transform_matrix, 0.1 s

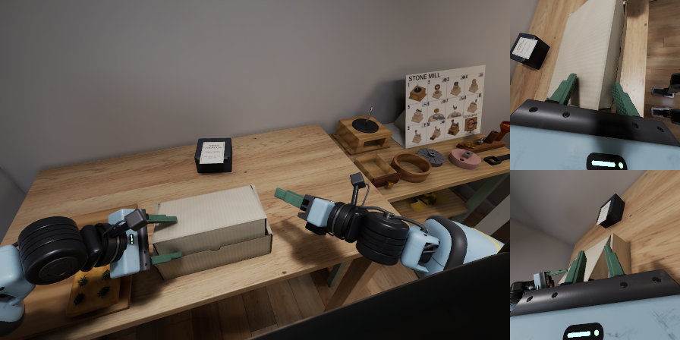R 428 -194 169, 84 49 -23, 25 -72 -65, 34. L 419 68 126, 34 -65 -68, -88 2 -47, 66. Base. Camera 97 -24 584, 70 -21 -68, -28 -96 0
right matrix: 0.485 0.245 0.839 0.428 -0.494 -0.715 0.494 -0.194 0.722 -0.654 -0.226 0.169; gripper: 0.034
left matrix: -0.317 -0.885 0.342 0.419 -0.761 0.022 -0.648 0.068 0.566 -0.465 -0.680 0.126; gripper: 0.066
base: 0.000 0.000 0.000

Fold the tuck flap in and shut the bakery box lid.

right matrix: 0.597 0.058 0.800 0.454 -0.614 -0.609 0.502 -0.186 0.517 -0.791 -0.328 0.191
left matrix: -0.199 -0.959 0.200 0.408 -0.763 0.023 -0.645 0.068 0.615 -0.281 -0.737 0.125; gripper: 0.088
